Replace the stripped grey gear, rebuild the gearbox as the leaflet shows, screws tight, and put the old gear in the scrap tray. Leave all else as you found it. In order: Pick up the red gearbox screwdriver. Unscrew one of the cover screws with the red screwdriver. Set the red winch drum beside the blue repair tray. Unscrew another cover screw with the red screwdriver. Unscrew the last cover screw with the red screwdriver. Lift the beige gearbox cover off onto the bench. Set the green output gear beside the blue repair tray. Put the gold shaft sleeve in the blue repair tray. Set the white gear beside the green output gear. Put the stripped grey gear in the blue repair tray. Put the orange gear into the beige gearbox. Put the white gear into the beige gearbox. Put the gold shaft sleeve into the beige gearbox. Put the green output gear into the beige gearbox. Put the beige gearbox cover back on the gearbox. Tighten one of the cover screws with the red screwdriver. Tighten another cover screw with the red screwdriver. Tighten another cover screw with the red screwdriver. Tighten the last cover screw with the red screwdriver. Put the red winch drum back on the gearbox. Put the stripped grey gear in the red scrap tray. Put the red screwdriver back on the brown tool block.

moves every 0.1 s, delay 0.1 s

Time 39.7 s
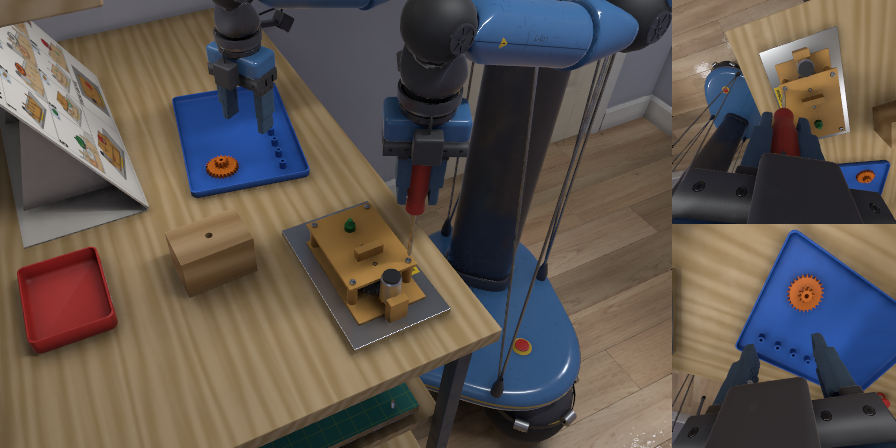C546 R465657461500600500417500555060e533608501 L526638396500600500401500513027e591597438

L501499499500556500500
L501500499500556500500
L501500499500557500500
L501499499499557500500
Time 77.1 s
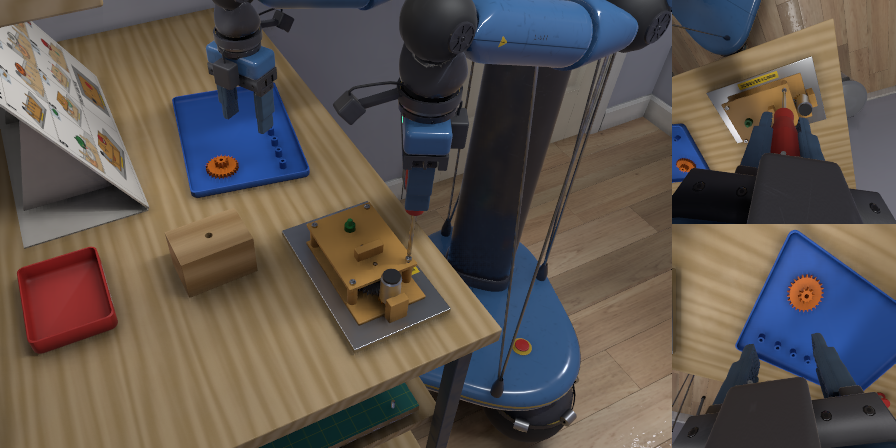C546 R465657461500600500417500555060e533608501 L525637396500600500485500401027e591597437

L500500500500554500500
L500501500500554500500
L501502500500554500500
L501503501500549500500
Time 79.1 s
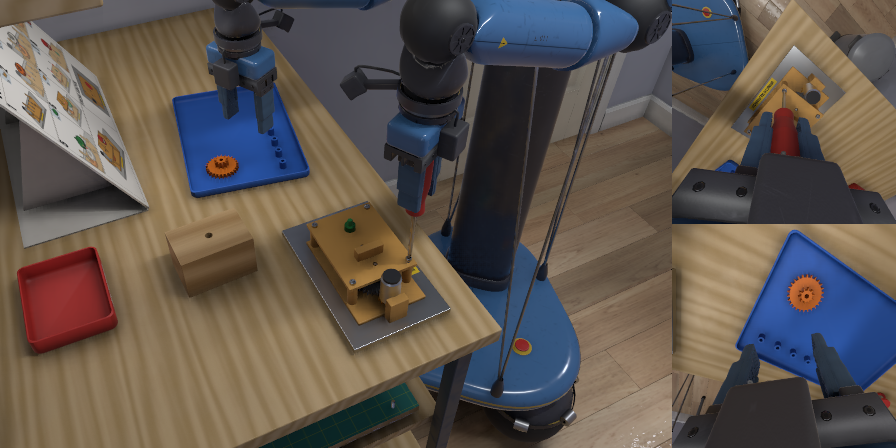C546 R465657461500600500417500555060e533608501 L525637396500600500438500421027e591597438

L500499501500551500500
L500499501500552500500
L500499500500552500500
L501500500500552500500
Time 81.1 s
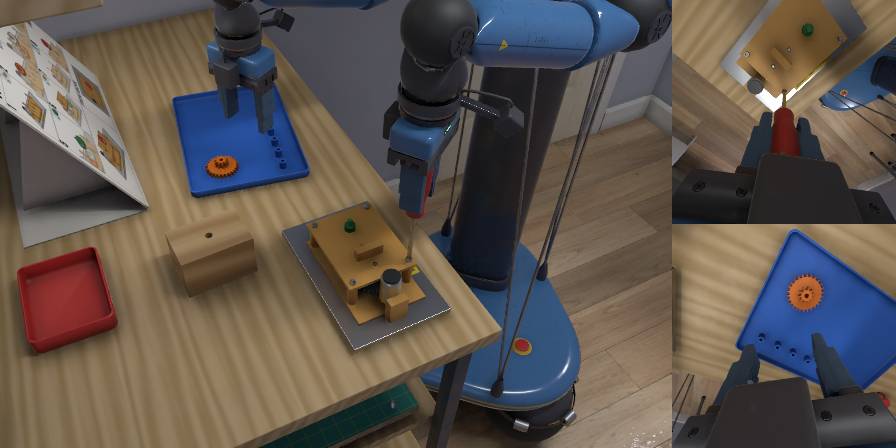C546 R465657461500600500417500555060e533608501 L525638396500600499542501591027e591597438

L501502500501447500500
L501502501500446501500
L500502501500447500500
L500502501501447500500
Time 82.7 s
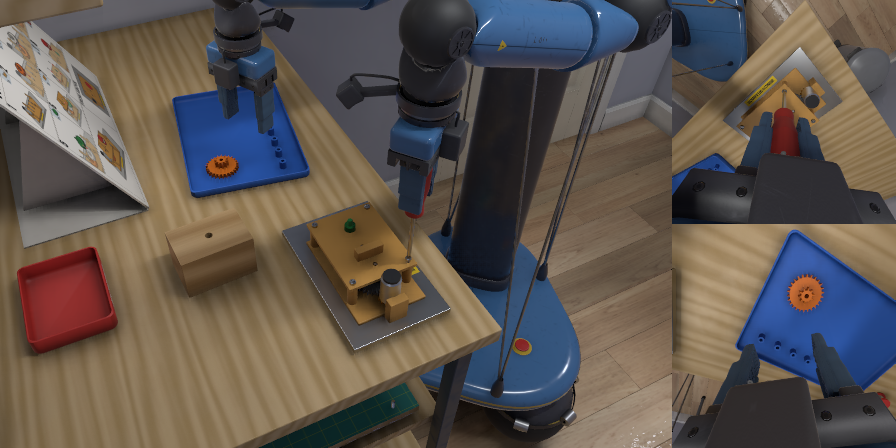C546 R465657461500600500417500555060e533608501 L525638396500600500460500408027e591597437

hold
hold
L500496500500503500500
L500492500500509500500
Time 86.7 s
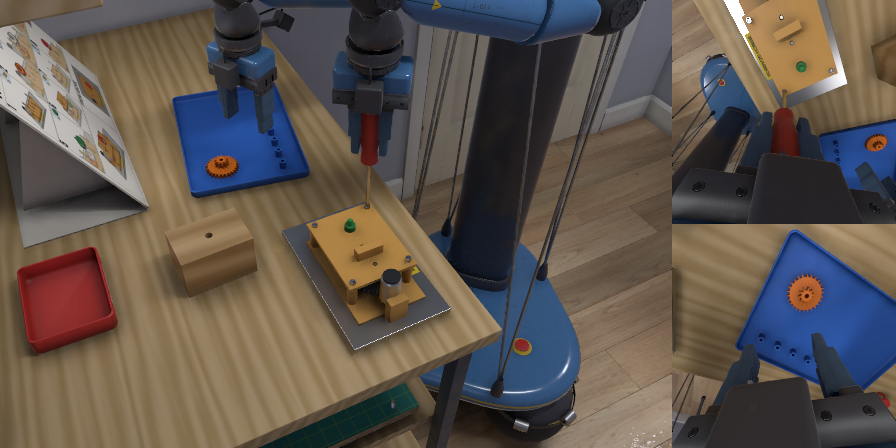C546 R465657461500600500417500555060e533608501 L512639422500600500400500505027e586597447

L500501500500442501500
L499501500500442500500
L499501500500442500500
L500501500500442501500
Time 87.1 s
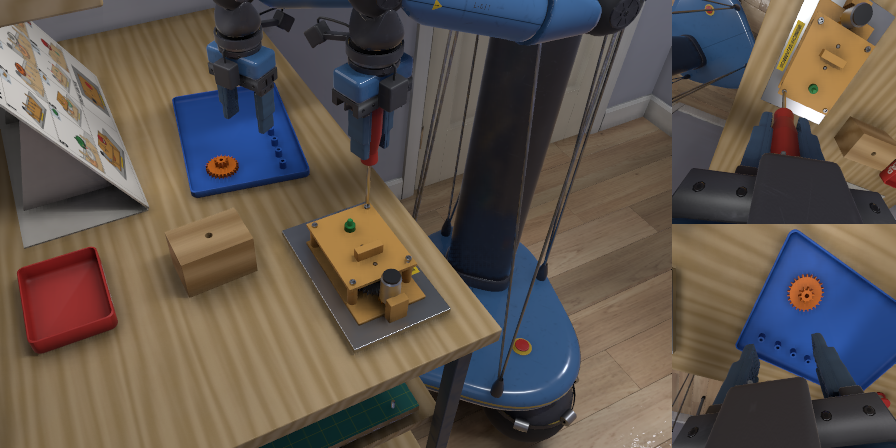C546 R465657461500600500417500555060e533608501 L512639422500600500433500425027e586597447

L500501500500442501500
L500501499500447501500
L500501500500467500500
L499501500500488500500
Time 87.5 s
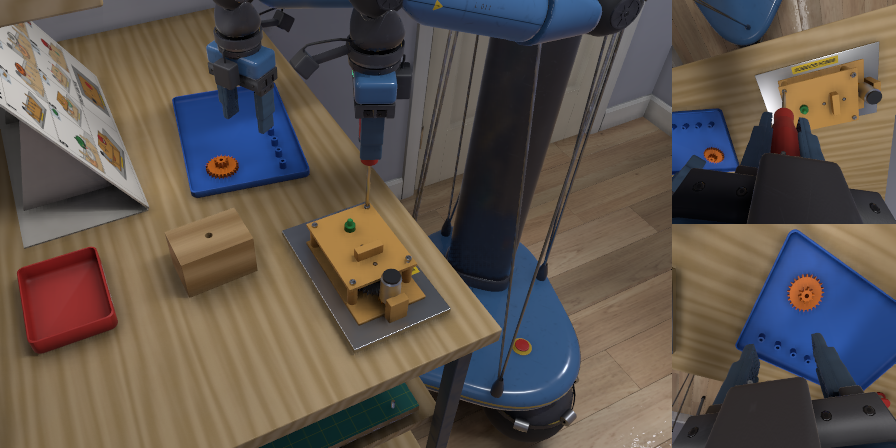C546 R465657461500600500417500555060e533608501 L512639422500600500507500400027e586597447

hold
hold
hold
L500498500500503501500
L500495500500510501500
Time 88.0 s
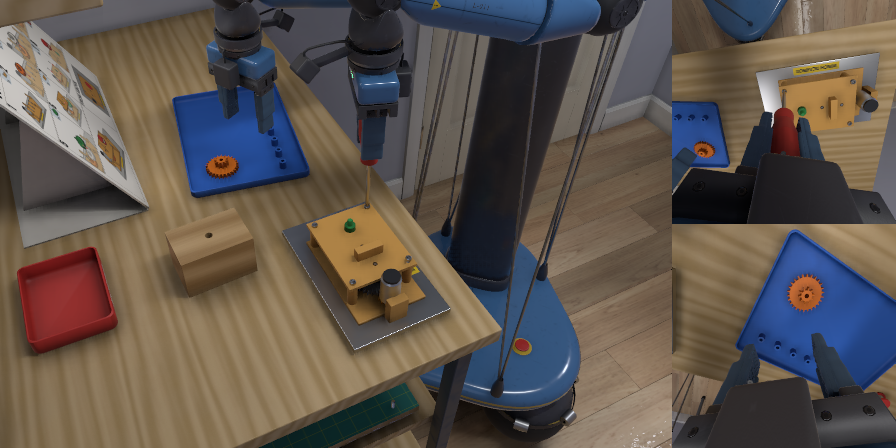C546 R465657461500600500417500555060e533608501 L512639422500600500512500401027e586597447

L500495500500528500500
L500497500500547500500
L500499501500555500500
L501500501500556500500
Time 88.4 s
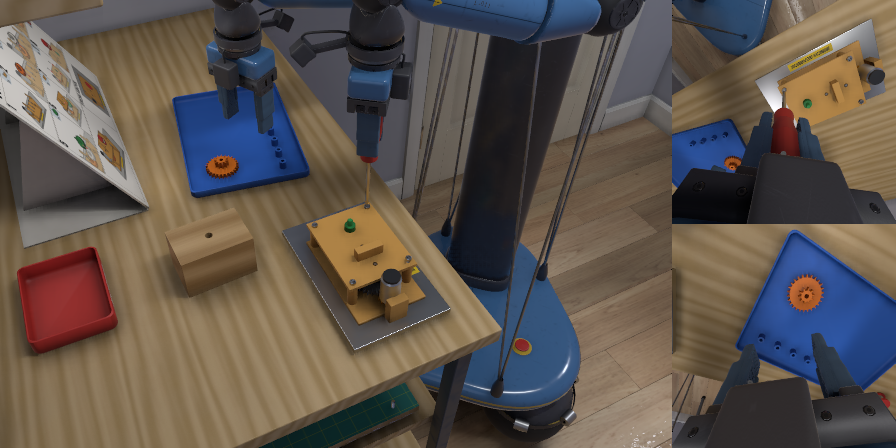C546 R465657461500600500417500555060e533608501 L512638422500600500470500405027e586597447

L501500500500557500500
L500499500500556500500
L500499500500556500500
L501500500500557499500
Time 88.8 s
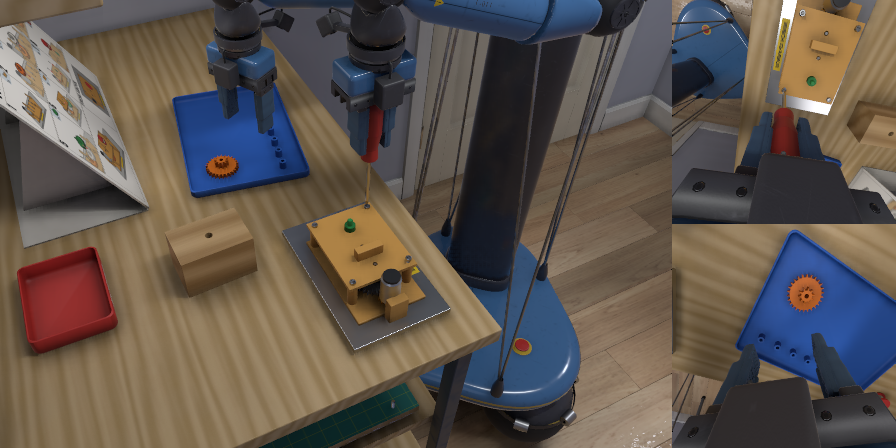C546 R465657461500600500417500555060e533608501 L512638422499600500408499461027e586597447

L501500500500557500500
L500499500500557500500
L500499500499556500500
L500500500500556500500
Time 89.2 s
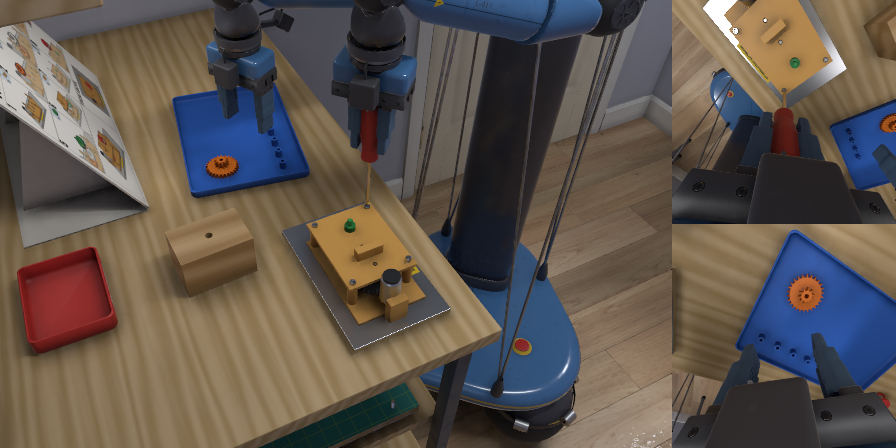C546 R465657461500600500417500555060e533608501 L512638422500600500411500546027e586597447

L501500500500556500500
L501499500500557500500
L500499500500557500500
L500500500499556500500
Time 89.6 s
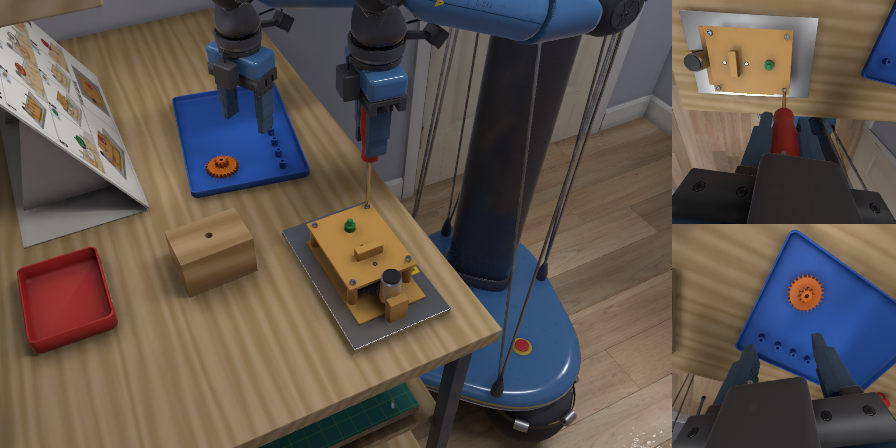C546 R465657461500600500417500555060e533608501 L512638422500600500479500598027e586597447

L500500500499556500500
L500500500500557500500
L500500500500557500500
L500500500500557500500
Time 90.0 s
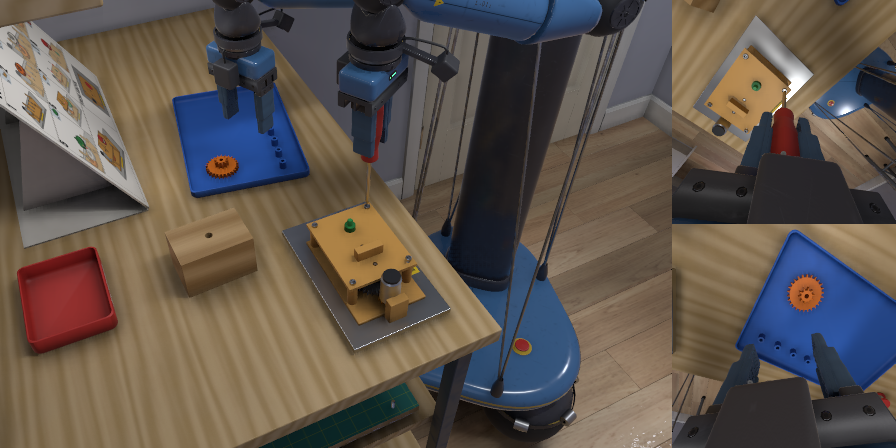C546 R465657461500600500417500555060e533608501 L512638422500600500561500579027e586597447

L500502500500557500500
L500503500500551500500
L500503500499528500500
L500503500499503500500
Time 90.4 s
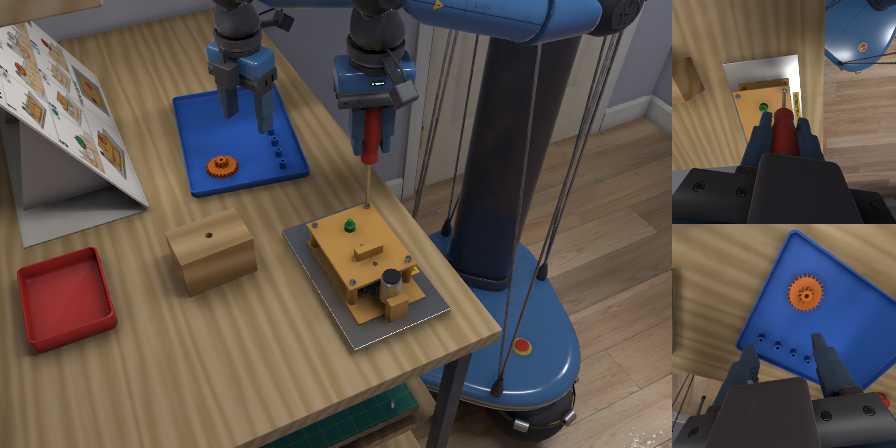C546 R465657461500600500417500555060e533608501 L512639422500600500600500507027e586597447

L500502500500489500500
L500502500500481501500
L500502500500466501500
L500502500500452500500
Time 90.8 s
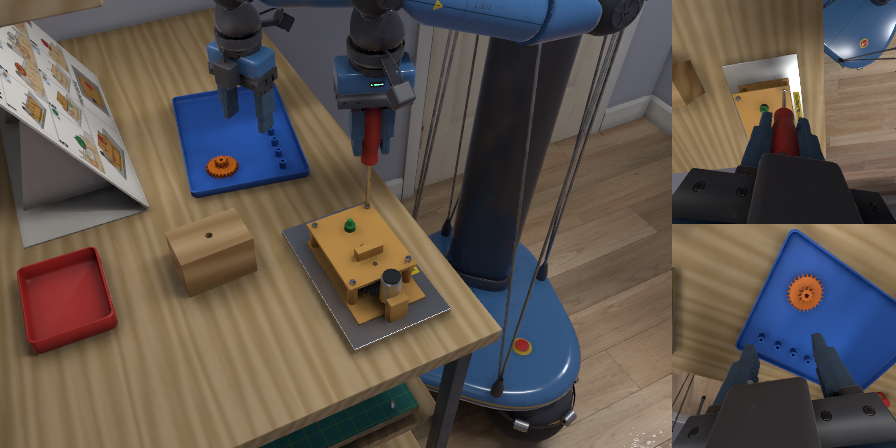C546 R465657461500600500416500555060e533608501 L512639422500600500599500516027e586597447

L500502500500445500500
L500502500500444500500
L500502500500444501500
L500502500500444501500
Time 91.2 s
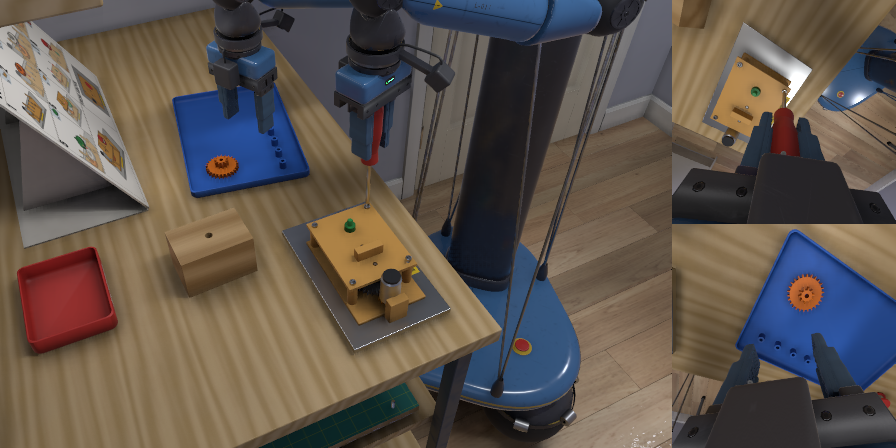C546 R465657461500600500417500555060e533608501 L512639422500600500559500581027e586597447

L500502500500444501500
L500502500500444501500
L500502500500444500500
L500502500501444500500
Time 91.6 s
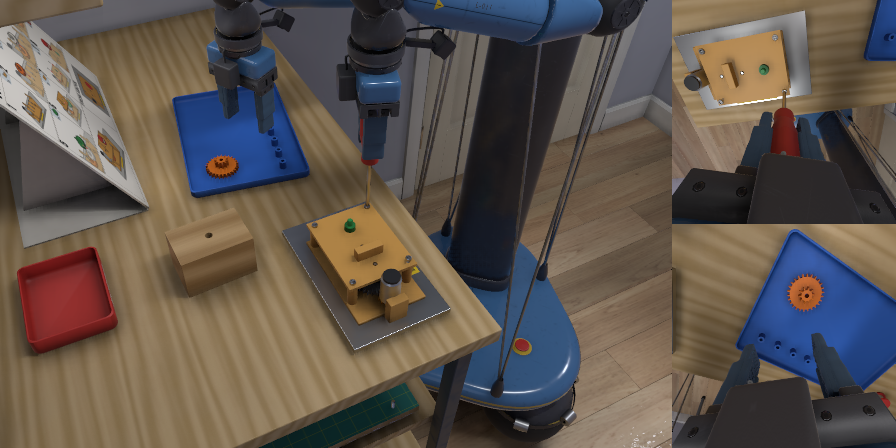C546 R465657461500600500417500555060e533608501 L512639422500600499478500598027e586597447

L500502500500444501500
L500502500500444501500
L499502500500444500500
L499502500500444500500
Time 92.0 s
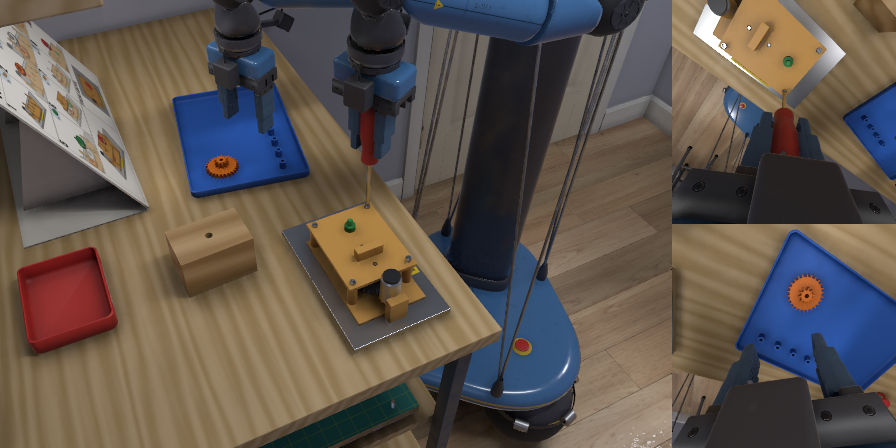C546 R465657461500600500417500555060e533608501 L512639422500600500412500548027e586597447

L500502500500444501500
L500502500500444501500
L500502500500444501500
L500502500500444501500
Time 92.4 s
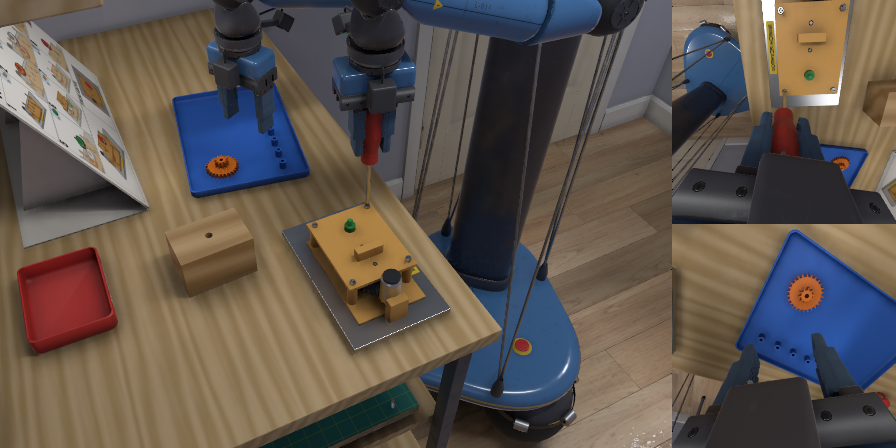C546 R465657461500600500416500555060e533608501 L512639422500600500406500466027e586597447

L499502500500444500500
L499502499500444500500
L500502499500444501500
L500502499500448501500
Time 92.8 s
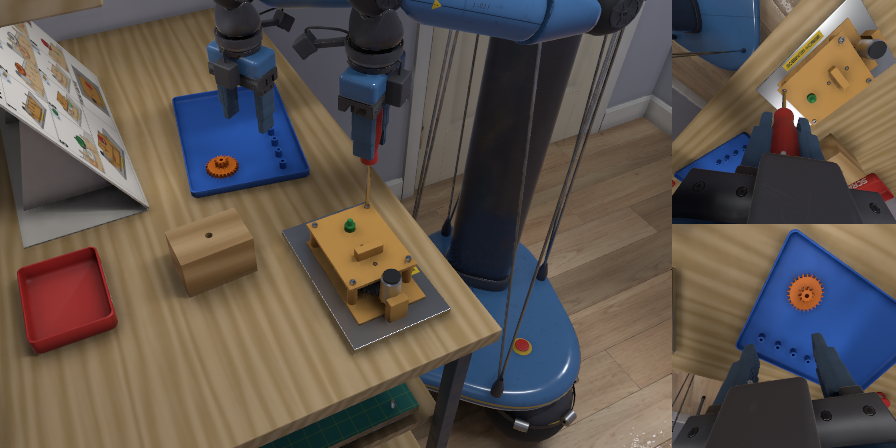C546 R465657461500600500417500555060e533608501 L512639422500600500463500407027e586597447

L500502500500468500500
L500502500500489500500
hold
hold
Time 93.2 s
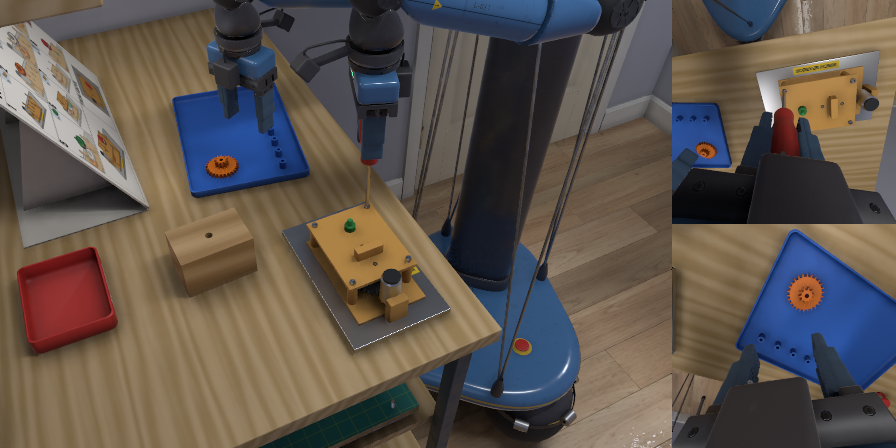C546 R465657461500600500417500555060e533608501 L512639422500600500511500401027e586597447

L500498500500502500500
L500495500500508500500
L500495500500527501500
L500497500500547500500
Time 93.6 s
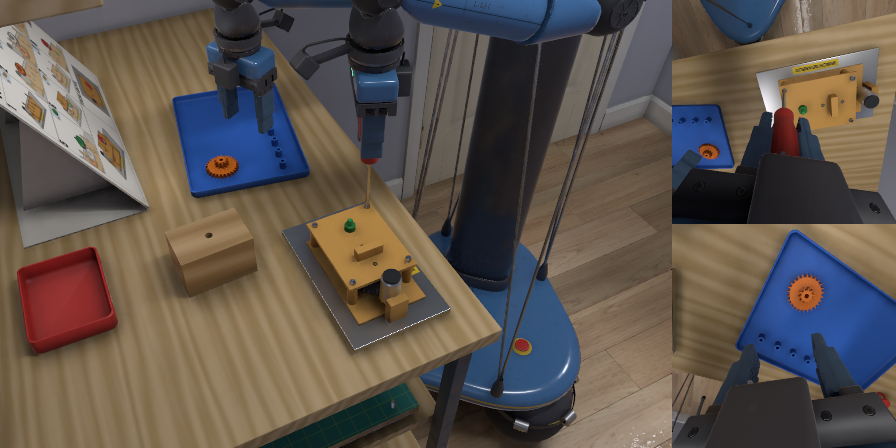C546 R465657461500600500417500555060e533608501 L512638422500600500505500400027e586597447

L501499501500555500500
L500500501500556500500
L500500500500556500500
L500499500500557500500
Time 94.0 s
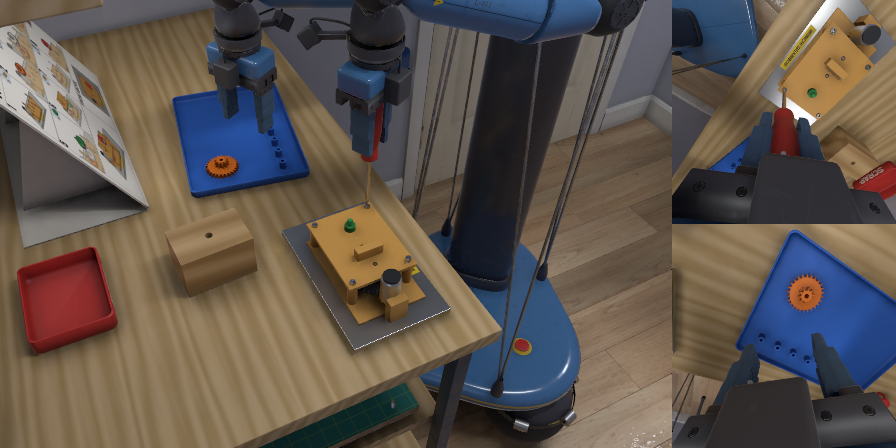C546 R465657461500600500417500555060e533608501 L512638422500600500433500426027e586597447

L500499500500556500500
L501500500500556500500
L501500500500557500500
L501500501500557500500
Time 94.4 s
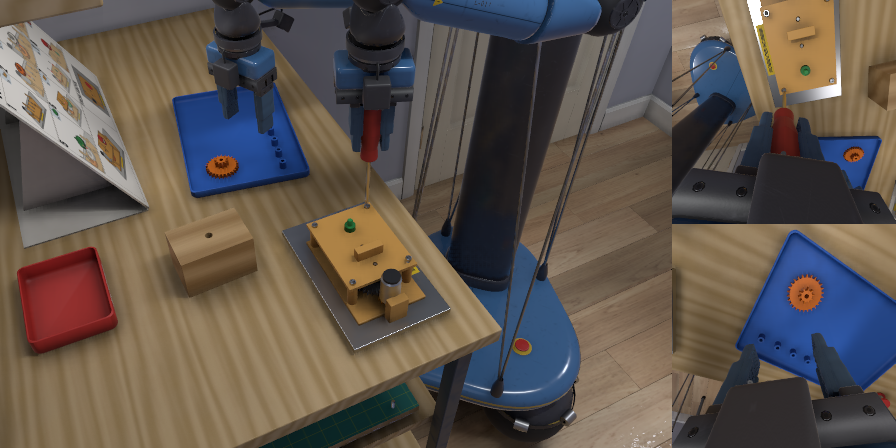C546 R465657461500600500417500555060e533608501 L512638422500600500400500504027e586597447

L500499501500557500500
L500499500499556500500
L500500499499556500500
L501500500500557500500
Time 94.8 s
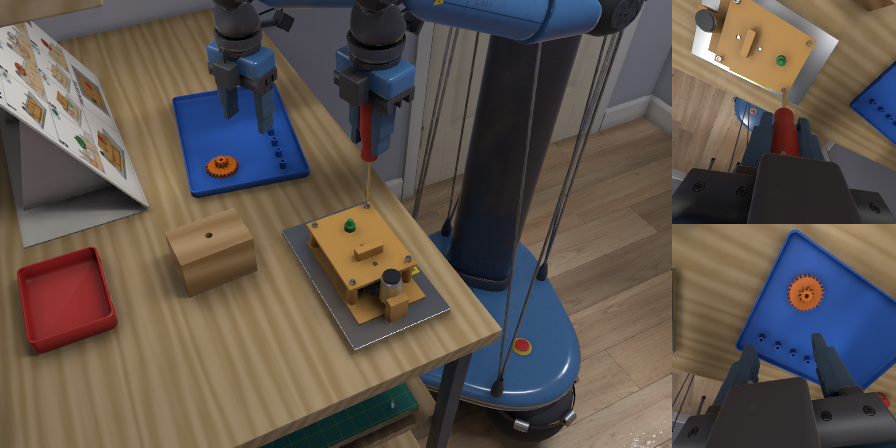C546 R465657461500600500417500555060e533608501 L512638422500600500439500579027e586597447

L501499500500557500500
L500500500500556500500
L500500500500556500500
L500500500499557500500
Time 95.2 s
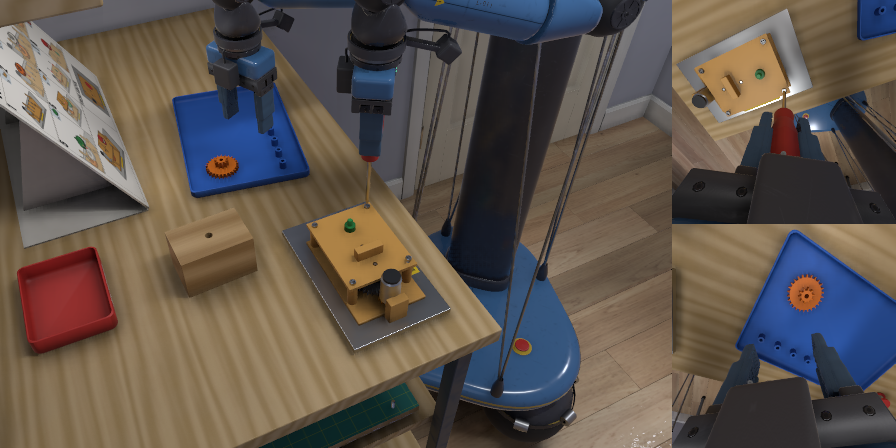C546 R465657461500600500417500555060e533608501 L512638422500600500522500598027e586597447

L500500500499557500500
L500500500500556500500
L500502500500556500500
L500503500500552500500
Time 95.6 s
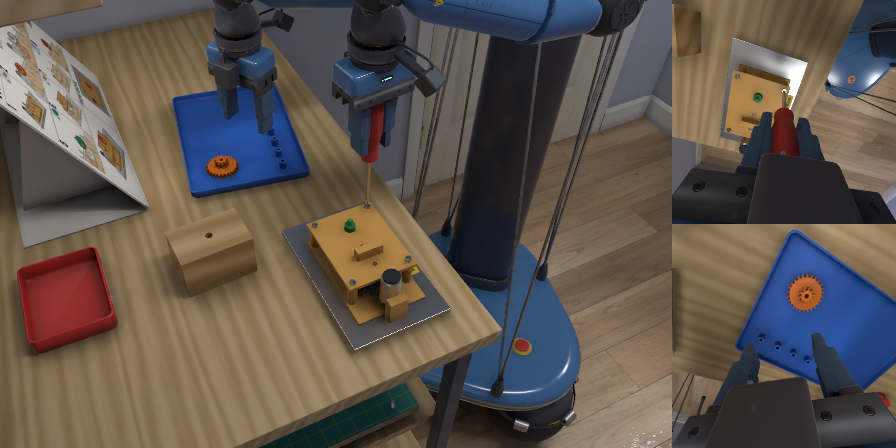C546 R465657461500600500417500555060e533608501 L512638422500600500589500546027e586597447

L500503500500529500500
L500503500500503500500
L500503500500489500500
L500502500500481500500
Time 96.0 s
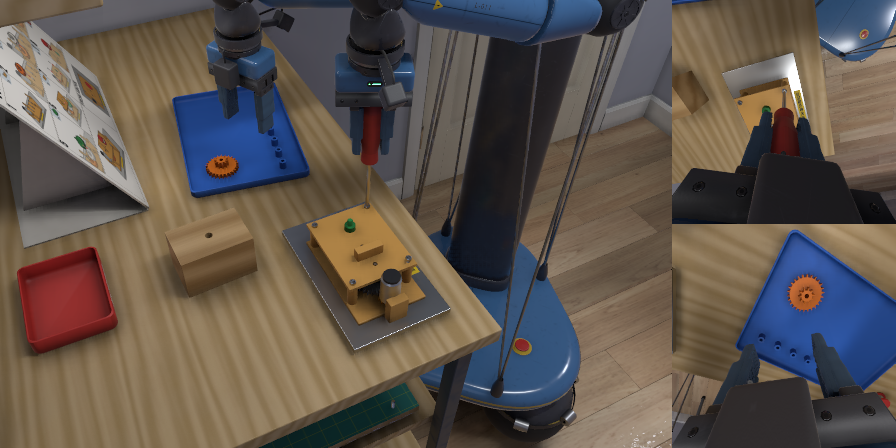C546 R465657461500600500417500555060e533608501 L512639422500600500600500503027e586597447

L500502500500466500500
L500502500500452500500
L500502500500445501500
L500502500500444501500
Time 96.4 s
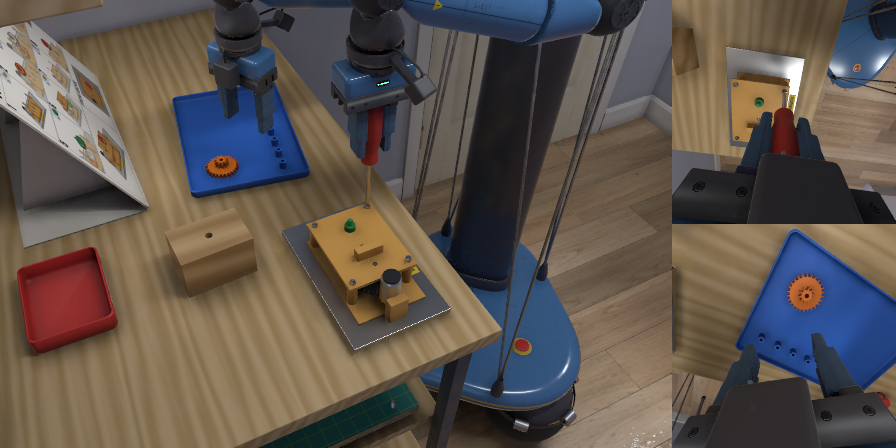C546 R465657461500600500417500555060e533608501 L512639422500600500587500550027e586597447

L500502500500444500500
L500502500500444500500
L500502500500445500500
L500502500500445501500
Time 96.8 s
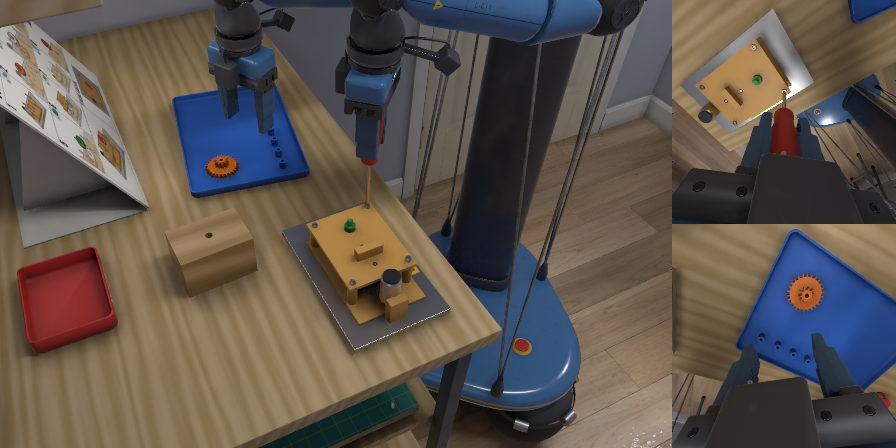C546 R465657461500600500417500555060e533608501 L512639422500600500520500598027e586597447

L500502500500444501500
L500502500500444501500
L500502500500444500500
L499502500500444500500
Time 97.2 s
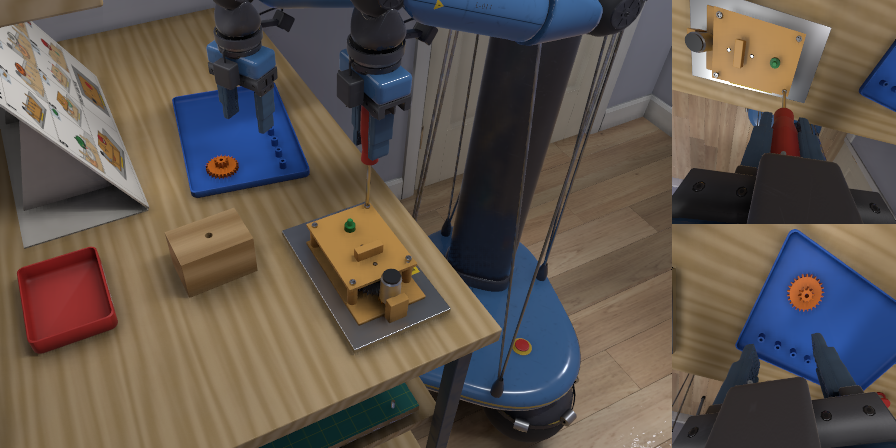C546 R465657461500600500417500555060e533608501 L512639422500600500440500580027e586597447

L499502500500444500500
L500502500500444501500
L500502500500444501500
L500502500500444501500
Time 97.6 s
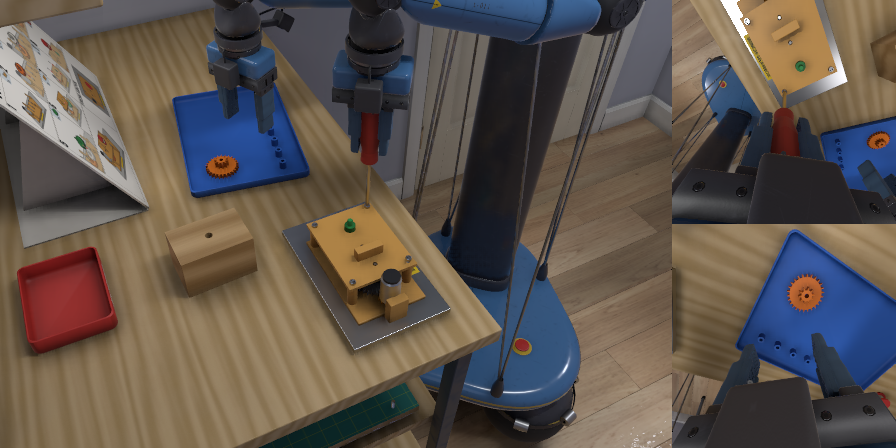C546 R465657461500600500417500555060e533608501 L512639422500600500400500508027e586597447

L500502500500444501500
L499502500500444500500
L499502500500444500500
L500502500500444501500
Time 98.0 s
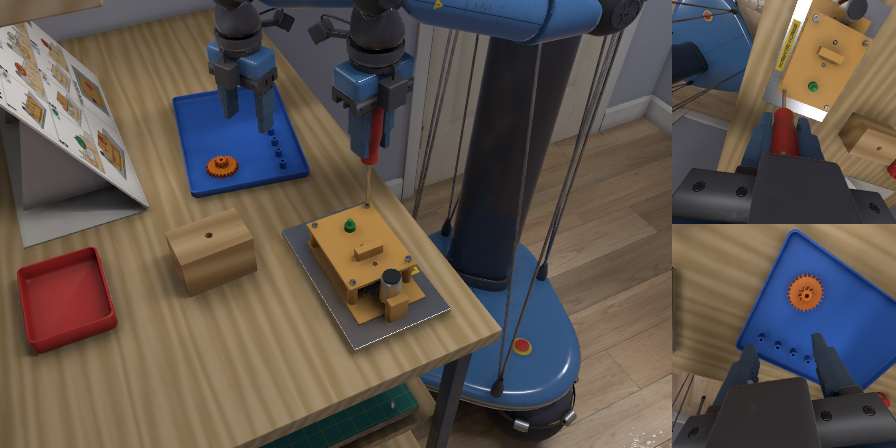C546 R465657461500600500417500555060e533608501 L512639422500600500428500430027e586597447

L500502500500445501500
L500502499500449501500
L500502500500467501500
hold
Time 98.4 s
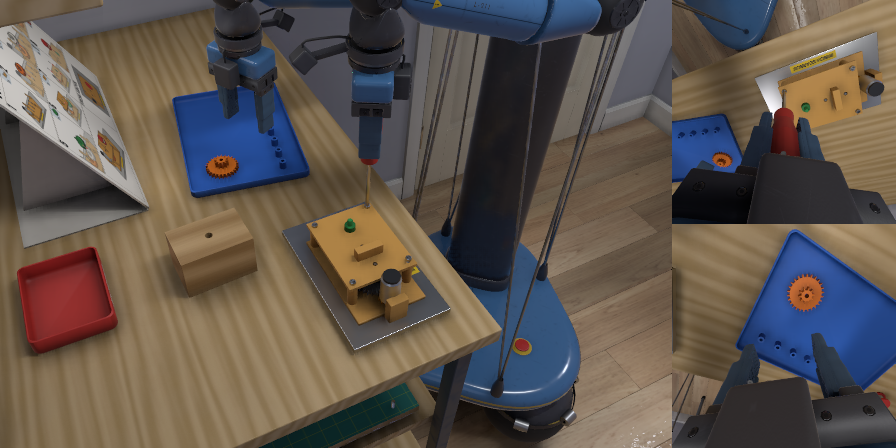C546 R465657461500600500417500555060e533608501 L512639422500600500502500400027e586597447

L499502500500498500500
hold
hold
L500498500500502501500
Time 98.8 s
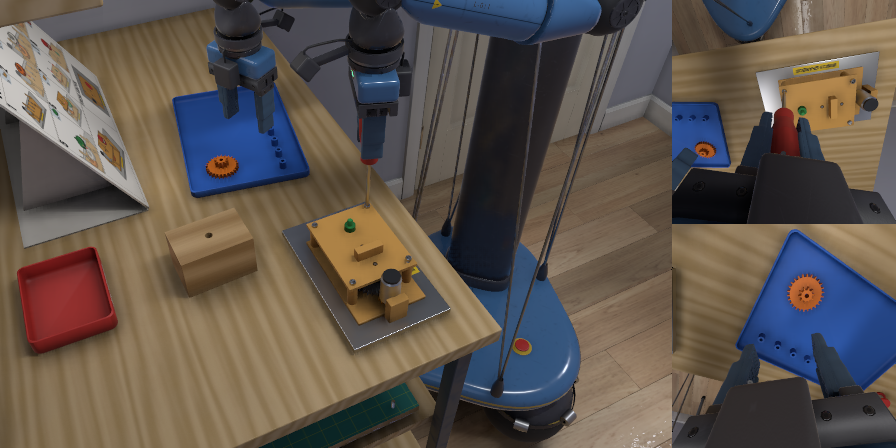C546 R465657461500600500417500555060e533608501 L512639422500600500512500401027e586597447

L500495500500509501500
L500495500500528500500
L500498500500546500500
L500499500500554500500
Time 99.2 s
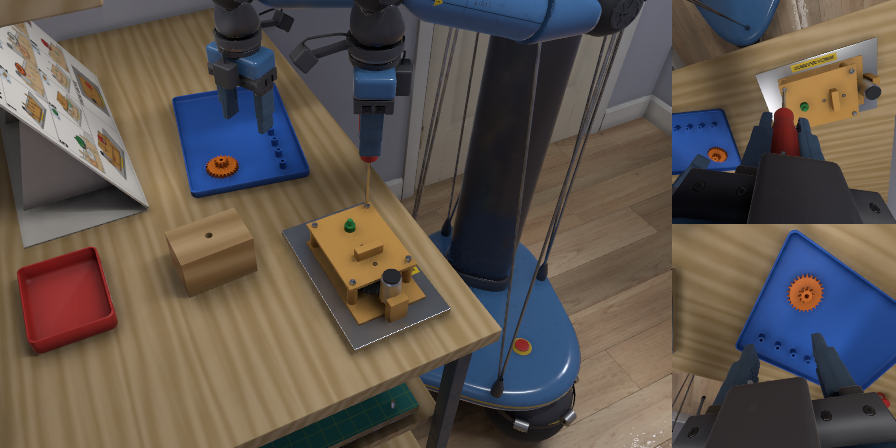C546 R465657461500600500417500555060e533608501 L512638422500600500490500400027e586597447

L501499501500557500500
L501499501500557500500
L500500500500556499500
L500500500500556499500
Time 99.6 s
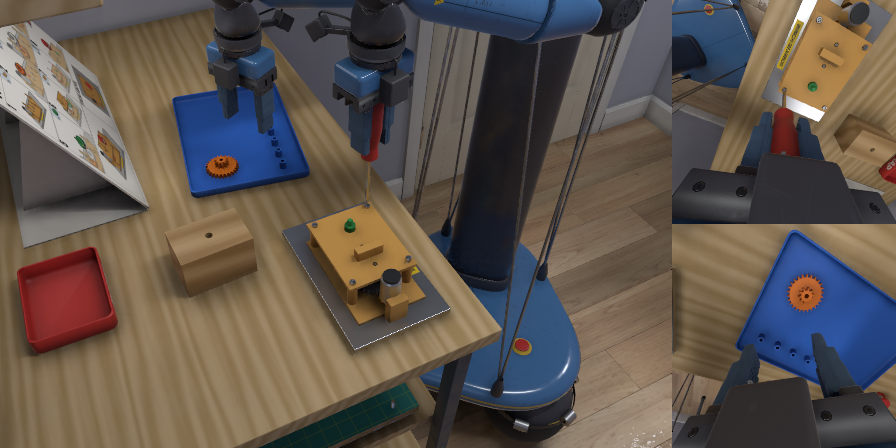C546 R465657461500600500417500555060e533608501 L512638422499600500418499443027e586597447

L500499500500557500500
L500499500500557500500
L501500500500556500500
L501500500500556500500
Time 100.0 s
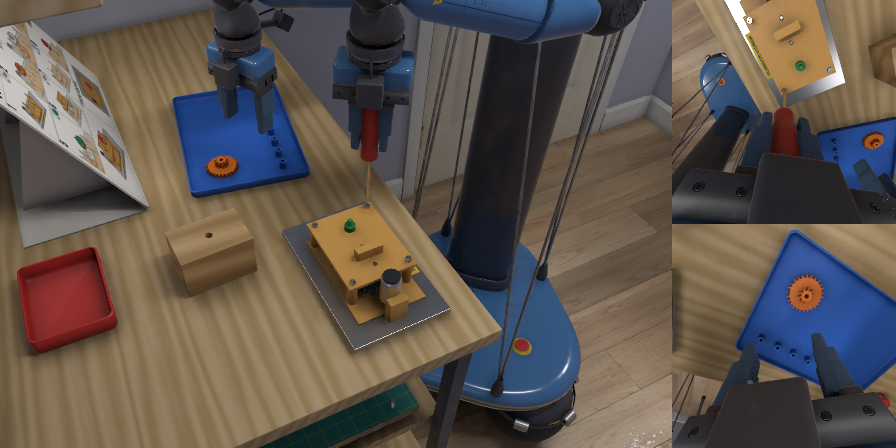C546 R465657461500600500417500555060e533608501 L512638422500600500403500526027e586597447

L501500500500557500500
L500499500500557500500
L500499500500556500500
L500500500500556500500
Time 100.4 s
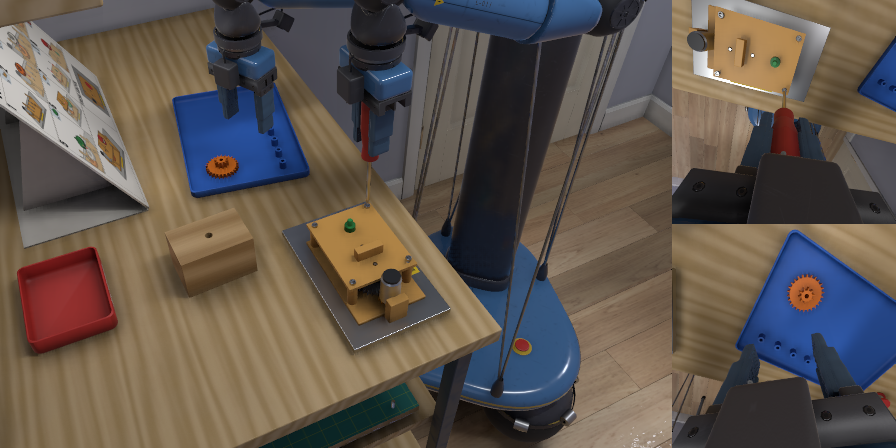C546 R465657461500600500417500555060e533608501 L512638422500600500458500591027e586597447

L500500500500557500500
L500500500500557500500
L500500500499556500500
L500500500499556500500
